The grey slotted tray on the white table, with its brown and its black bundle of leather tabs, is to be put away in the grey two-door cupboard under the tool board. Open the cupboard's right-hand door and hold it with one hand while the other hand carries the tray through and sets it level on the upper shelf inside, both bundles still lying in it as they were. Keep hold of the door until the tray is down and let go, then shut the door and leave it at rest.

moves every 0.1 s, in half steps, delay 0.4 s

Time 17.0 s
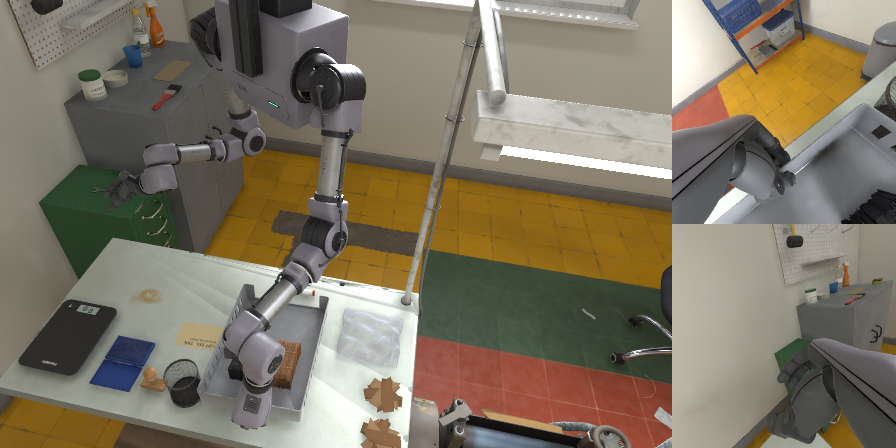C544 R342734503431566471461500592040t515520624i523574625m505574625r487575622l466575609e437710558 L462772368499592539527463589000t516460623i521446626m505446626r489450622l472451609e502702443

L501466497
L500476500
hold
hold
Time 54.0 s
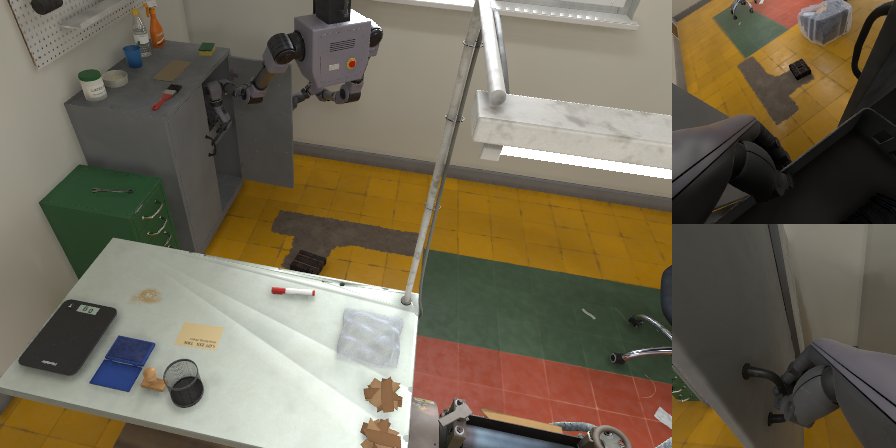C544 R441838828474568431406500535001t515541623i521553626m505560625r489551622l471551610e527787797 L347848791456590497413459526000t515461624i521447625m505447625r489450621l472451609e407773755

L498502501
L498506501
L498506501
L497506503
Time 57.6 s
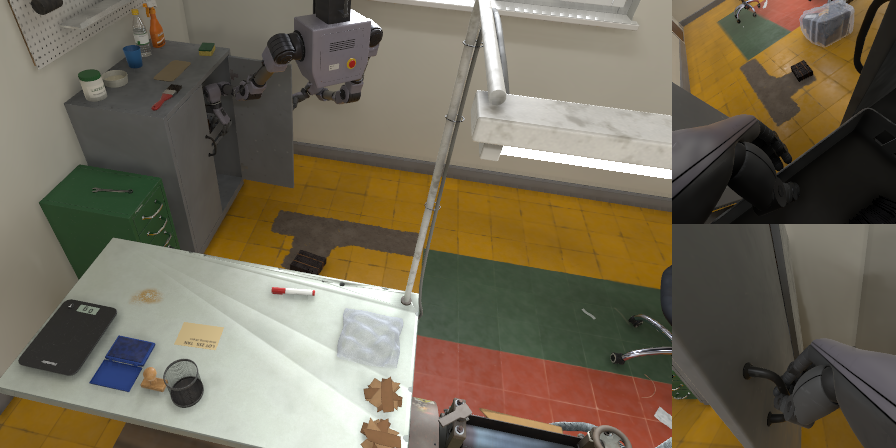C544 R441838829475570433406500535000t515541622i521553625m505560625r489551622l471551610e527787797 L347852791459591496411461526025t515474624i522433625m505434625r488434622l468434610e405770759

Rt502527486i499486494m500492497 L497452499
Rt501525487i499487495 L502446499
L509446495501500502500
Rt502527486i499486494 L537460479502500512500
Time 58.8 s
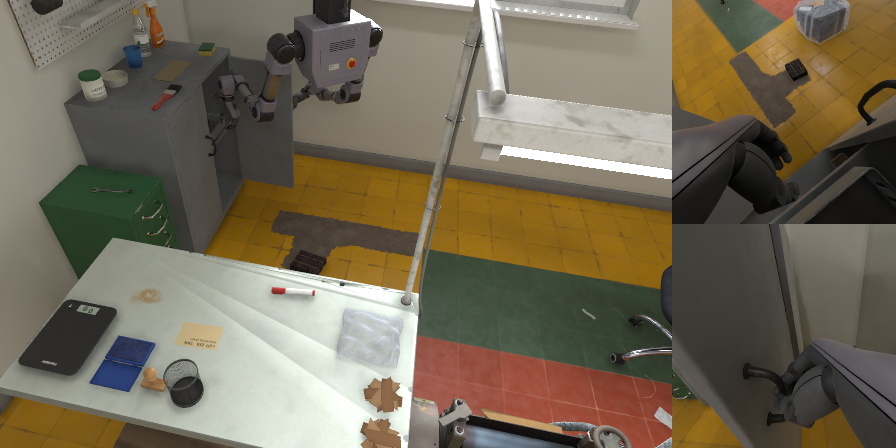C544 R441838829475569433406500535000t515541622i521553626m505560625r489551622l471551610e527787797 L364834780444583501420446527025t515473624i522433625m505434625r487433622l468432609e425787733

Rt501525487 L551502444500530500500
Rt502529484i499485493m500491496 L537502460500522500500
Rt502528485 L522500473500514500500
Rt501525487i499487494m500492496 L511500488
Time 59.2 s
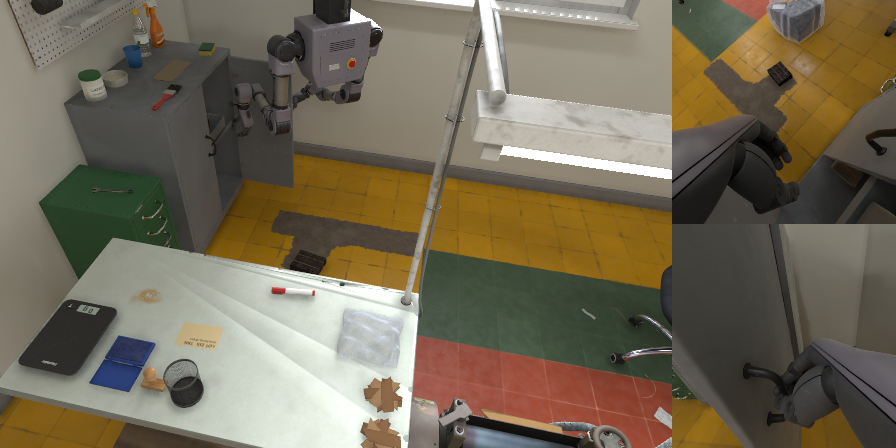C544 R441838829475569432406500535001t515541622i521553625m505560626r489551622l471551610e527787797 L381834766441579515431441541025t515473624i522433625m505434625r487433622l468432609e445790714

Ri499487495m500492497
Rt502529484i499485494m500491496
Rt502528485i499486494
Rt502529484i499485493
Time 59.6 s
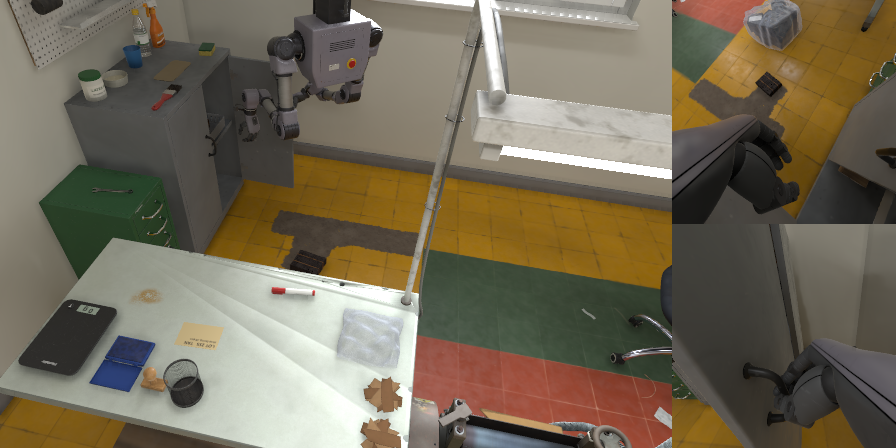C544 R441838829475569433406500535000t515541622i521553625m505560625r489551622l471551610e527787797 L389835757444579524438441552025t515473624i522433625m505434625r487433622l468432609e455787702

Rt503532482i499483492m500490496
Rt502530483i499484493
R501500502t503533480i499482492m500489495 B500500501
R503500503t504535479i498481491 B500501502
R506500504498502501500t503532481i499483492 B499501504
R506500506t501525487i499487495m500492497 B499502505
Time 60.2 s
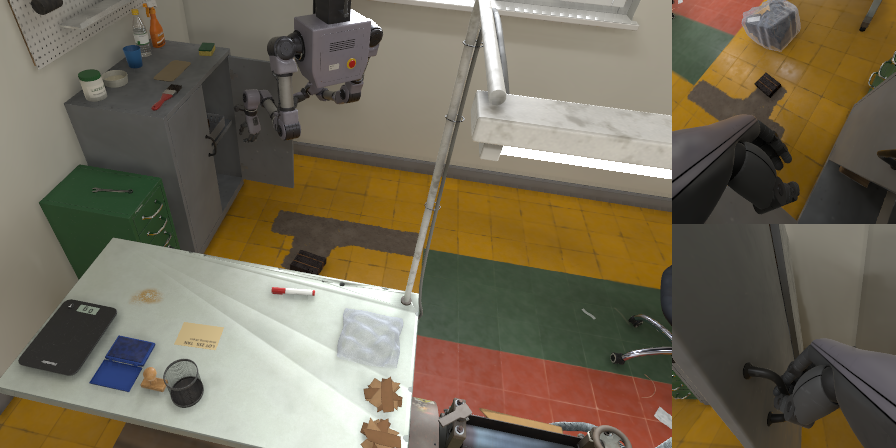C544 R441838829475569433406500535000t515541622i521553625m505560625r489551622l471551610e527787797 L390835756444579525439441553025t515473624i522433625m505434625r487433622l468432609e456787702

R509500507496502501500t502527486i499486495m500491497 B499502506
R510500509496502501500t501525487i499487495m500492497 B499503506
R513500513498504501500t502527486i499485494m500491497 B499503508
R515500512498504501500t501526487 B498503509
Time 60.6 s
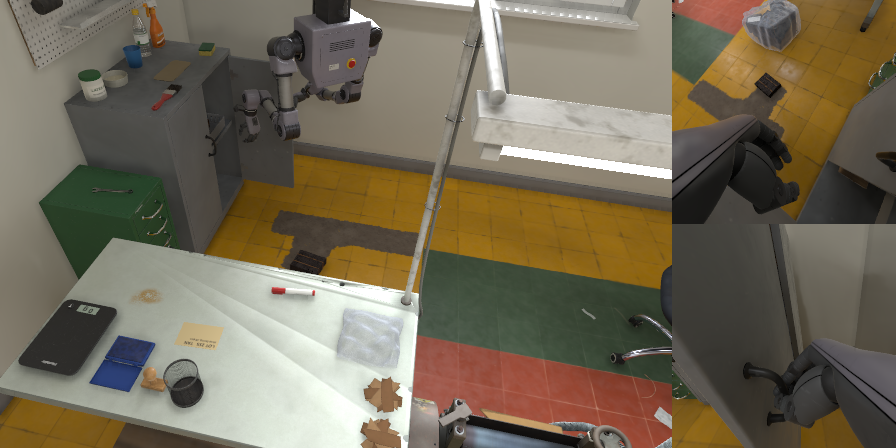C544 R441838829475570433406500535000t515541622i521553625m505560625r489551622l471551610e527787797 L390835755444579525439440552025t515473624i522433625m505434625r487433622l468432609e456787701

R517500513498504501500t501525487i499486494 B498504510
R518500515498504501500 B498504511
R520500516498504501500 B498504512
R522500520498506501500 B498504513
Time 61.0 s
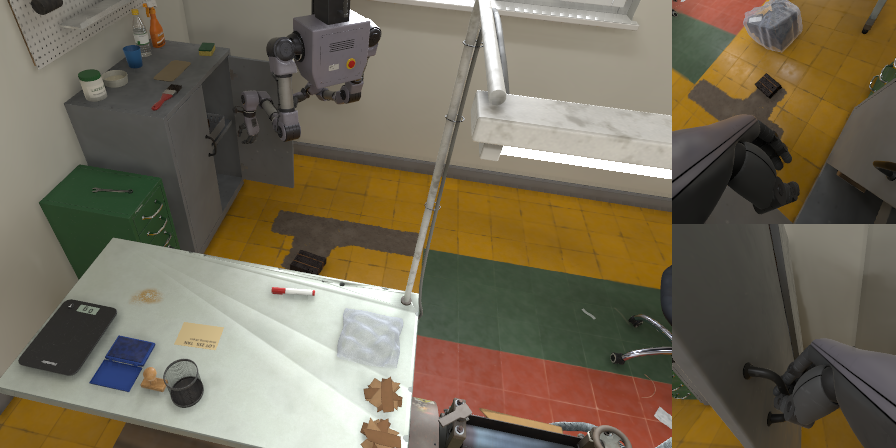C544 R441838829475569433406500535001t515541622i521553626m505560626r489551622l471551610e527787797 L389835752444579524438441551025t515473624i522433625m505434625r487433622l468432609e456787699

R524500521498506501500 B498505513
R526500521498506501500 B498506514
R527500522498506501500m500491496 B497506515
R529500522496506501500 B497506516
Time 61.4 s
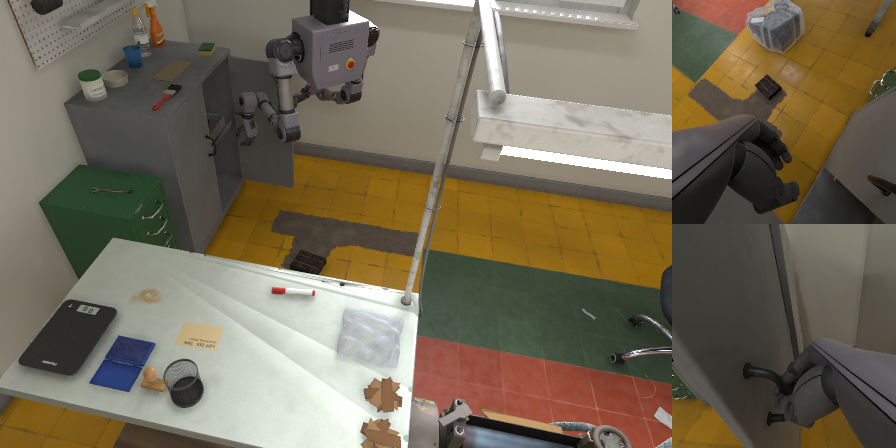C544 R441838829475569433406500535001t515541622i521553626m505560626r489551622l471551610e528788797 L388835747443579522436440549025t515473624i522433625m505434625r487433622l468432609e456787696

R529500522496506501500 B497506516
R532500525498506501500t502527486i499485494 B497506517
R532500525498508501500t501526487i499486494 B497506517
R533500527498508501500t502527486i499485494 B497506518
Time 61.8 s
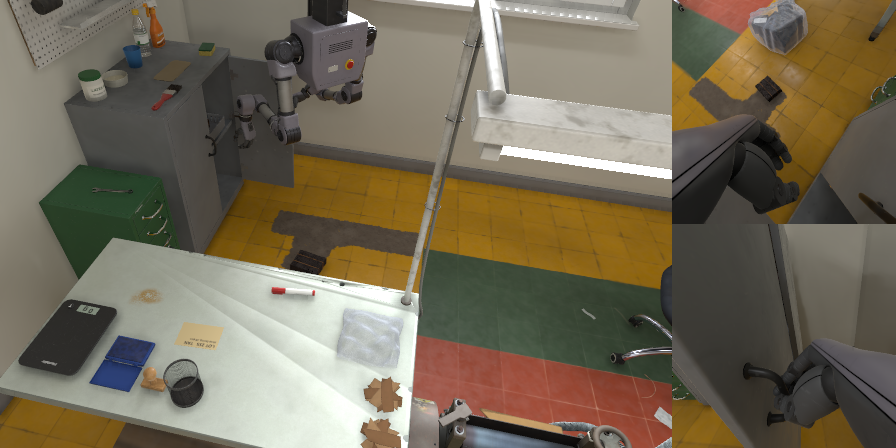C544 R441838829474570433406500535001t515541622i521553626m505560626r489551622l471551610e529788798 L386835740442579519434440546025t515473624i522433625m505434625r487433622l468432609e457787693

R533500527498506501500t502530483i499483492m500489495 B497507518
R534500526498506501500t503533481i498481491m500488495 B497507518
R534500524498508501500t502530483i499483492m500489495 B497507518
R534500526498508501500t502529484i499484493 B497507519
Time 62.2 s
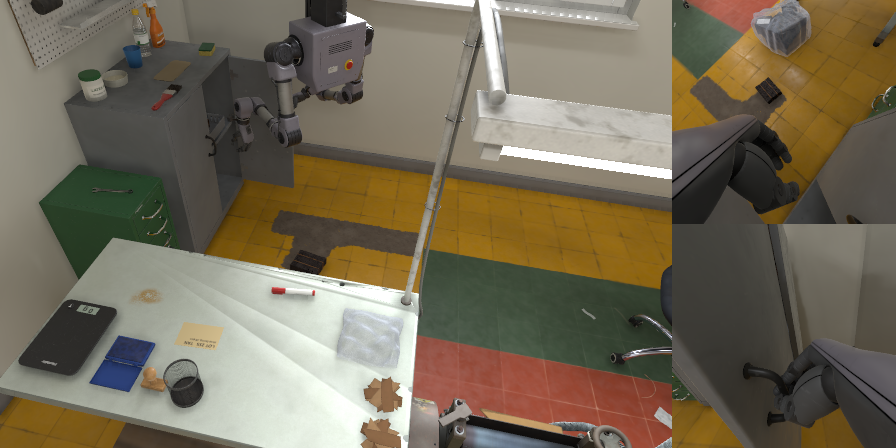C544 R442838829474569433407500536001t515541622i521554626m505561626r489551622l471551610e530788799 L385835732441579516432440542025t515473624i522433625m505434625r487433622l468432609e458787688

R534500526496508501500t501525487i499486494m500491496 L502500499 B496507518
R534500526496508501500t502528485i499484494m500490496 B496507518
R534500526498508501500t502526486i499485494 B497506518
R534500526498506501500t502529483i499482492m500489495 B497506519
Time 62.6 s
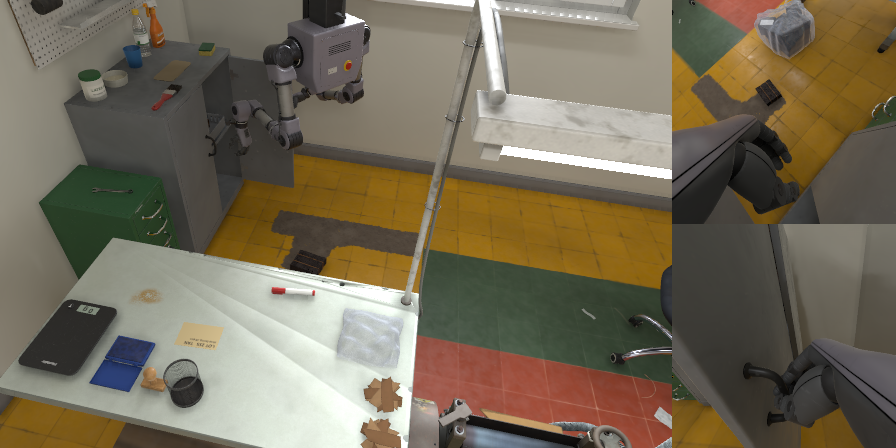C544 R442838829474570433406499535000t515542622i521553625m505561626r489551622l471551610e531788800 L384835723440579513430440539025t515473624i522433625m505434625r487433622l468432609e459787683

R535500528498506501500t503532481i498480491m500488495 B497506518
R534500526498508501500t504534479i498479490m500487494 B497507517
R534500524497508499500 B497507517
R533500522496506499500 B497506517
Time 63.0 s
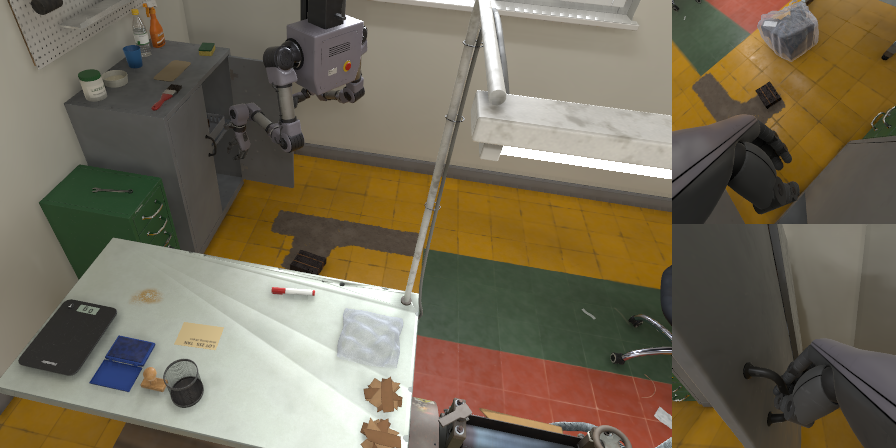C544 R442838829474569433407499536001t515542622i521554626m505561626r489552622l471551610e532787801 L383835714440579510428440535025t515473624i522433625m505434625r487433622l468432609e461787678

R533500522496506501500 B497506516
R532500525498506501500 B497506516
R531500521498506501500 B497505515
R530500519496506501500 B498505514
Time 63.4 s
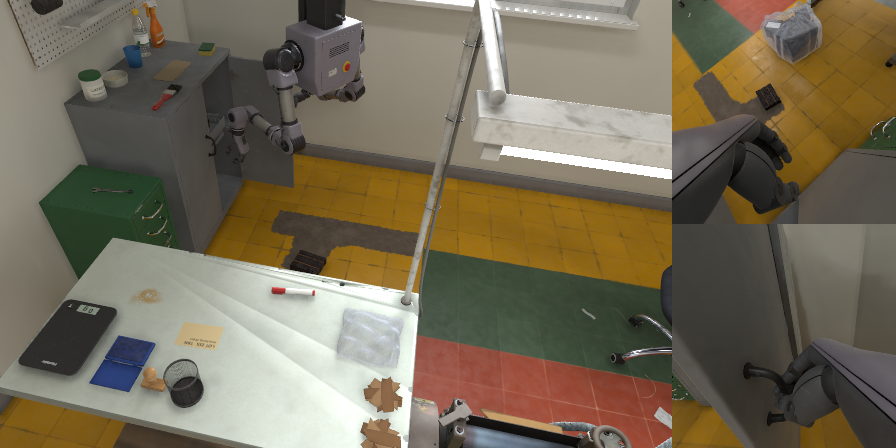C544 R442838829474570433407500536000t515542622i521553626m505561626r489552622l471551610e532786802 L383835705439579507426440531025t515473624i522433625m505434625r487433622l468432609e462787674

R527500518496506501500 B498505513
R526500519 B498505512
R524500515498504501500 B498504511
R524500513497504499500 B498504510
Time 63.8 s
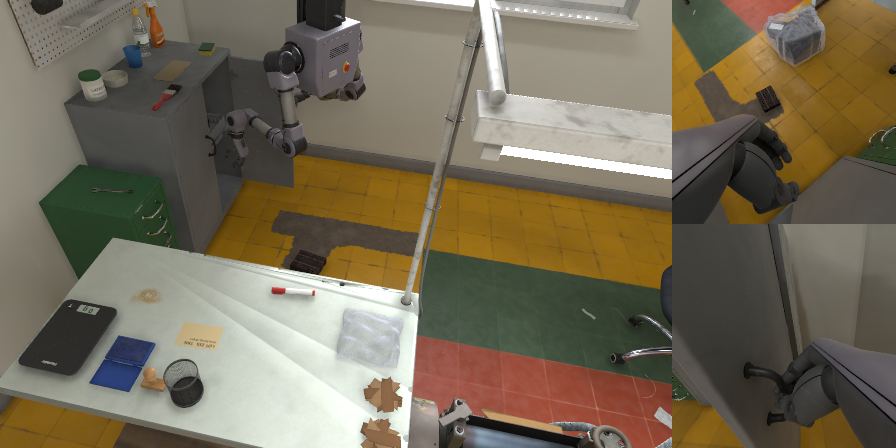C544 R442838829474570433406499535000t515542622i521554626m505561626r489552622l471551610e533784803 L384835698439579504425440528025t515473624i522433625m505434625r487433622l468432609e464787670

R521500512496504499500 B498503509
R521500512496504501500 B499503509
R518500511 B499502507
R516500509498502501500 B499502506
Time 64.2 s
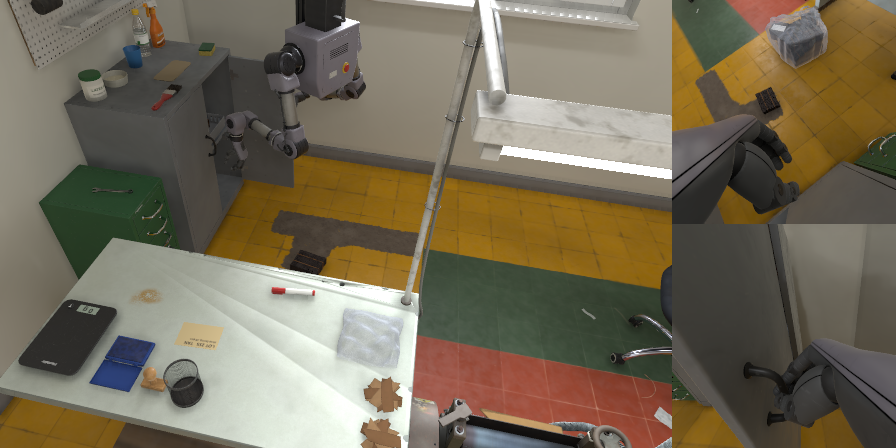C544 R442838829474570433406499535000t515542622i521554626m505561626r489552622l471551610e533783804 L384835692439579502424440525025t515473624i522433625m505434625r487433622l468432609e466787667

R513500508 B499502505
R512500504 B499502504
R509500501496502499500 B499501503
R508500499
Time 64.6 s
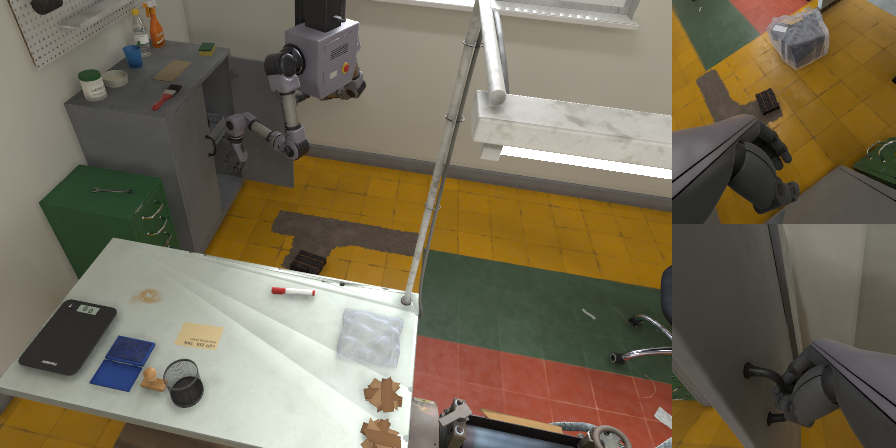C544 R442838829474570433406499535000t515542622i521554626m505561626r489552622l471551610e533782805 L385835688439579500423440523025t515473624i522433625m505434625r487433622l468432609e467787665

R509500501
R510500503 B500501501
R512500504 B500501502
R514500504498502501500 B500501504
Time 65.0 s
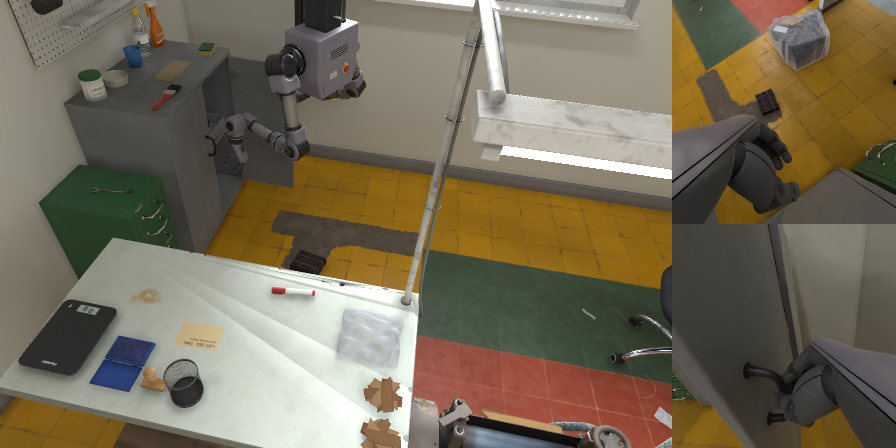C544 R442838829474570433407499535000t515542622i521554626m505561626r489552622l471551610e533782805 L385835687439579500423440523025t515473624i522433625m505434625r487433622l468432609e468787664

R515500506 B499502505
R518500509496502501500 B499503507
R520500510496504501500t503533480r500501501 B498503508
R523500511 B498503509
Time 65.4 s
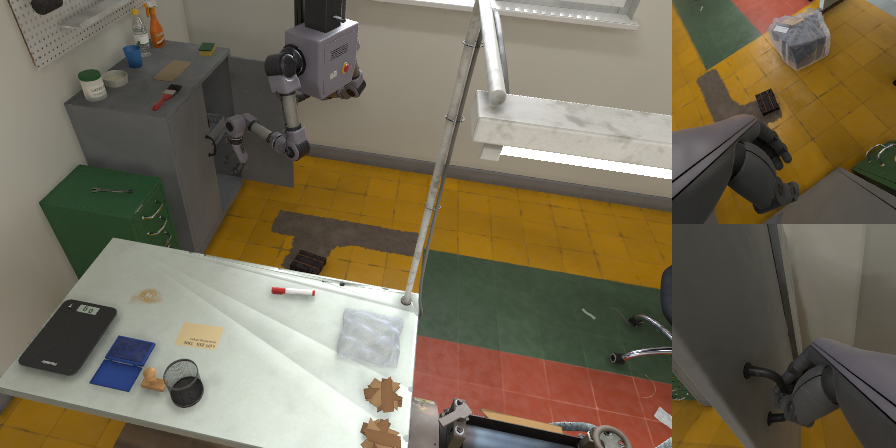C544 R442838829474570433407499536000t515542622i521554626m505561626r489552622l471551610e533781805 L385835686439579499423440522025t515473624i522433625m505434625r487433622l468432609e468787664

R526500514498504501500 B498504510
R529500517496504499500 B498505512
R532500519496506499500 B498505513
R534500520496506501500 B498505514
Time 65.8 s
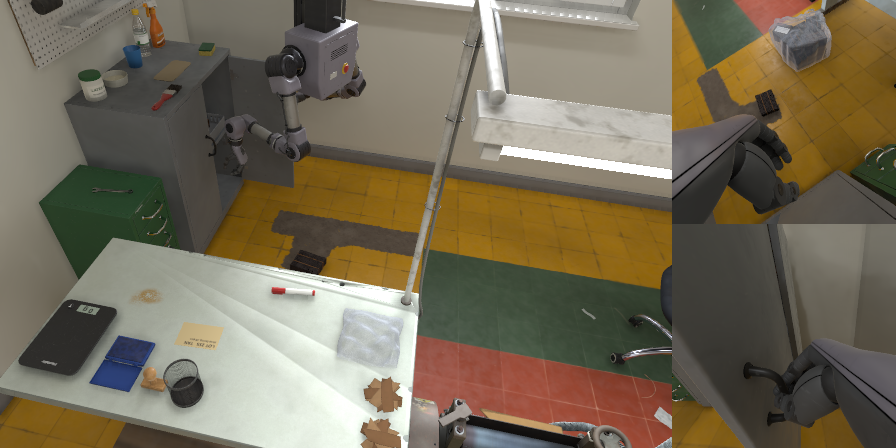C544 R442838829474570433407499536000t515542622i521554626m505561626r489552622l471551610e534781805 L386835682439579498422440521025t515473624i522433625m505434625r487433622l468432609e469787662

R535500522498506501500 B497505515
R538500525498508501500 B497506517
R540500524496508501500 B497506518
R543500525496508499500 B497507519
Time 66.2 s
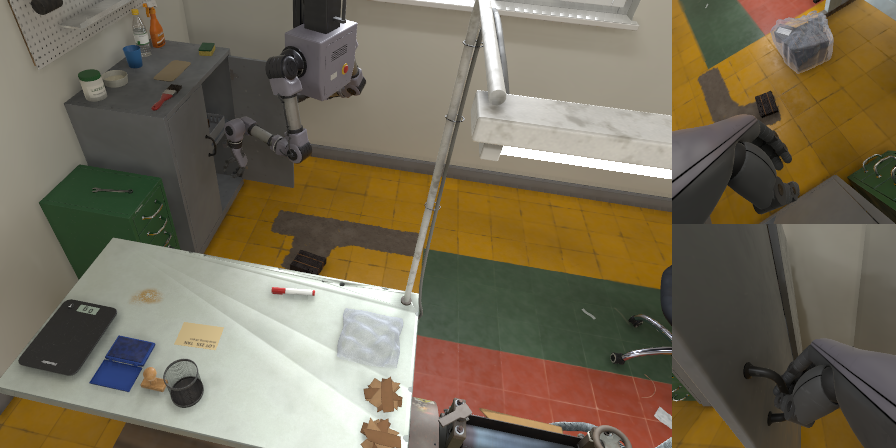C544 R442838829474569433407499536000t515542622i521554626m505561626r489552622l471551610e534779806 L387835677439579496422440518025t515473624i522433625m505434625r487433622l468432609e470787659

R543500527497508499500 B497507519
R547500530498508501500 B496508520
R547500530496508501500 B496508521
R549500532496508499500 B496508522
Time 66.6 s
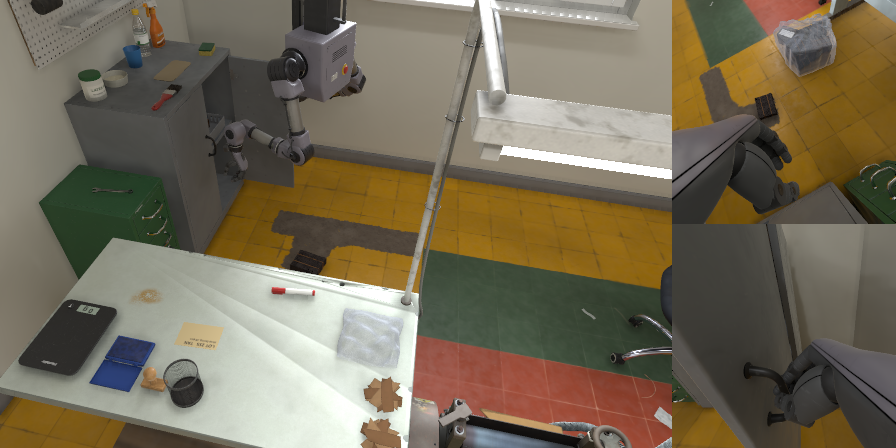C544 R442838830473569433407499536000t515543622i521554626m505561626r489552622l471551610e533777807 L389835669439579493421440514025t515473624i522433625m505434625r487433622l468432609e473787656

R552500533497510499500 B496508523
R552500533498510501500 B496509523
R553500532496510501500 B496509523
R554500534496510499500t504531481m500485493 B496509524
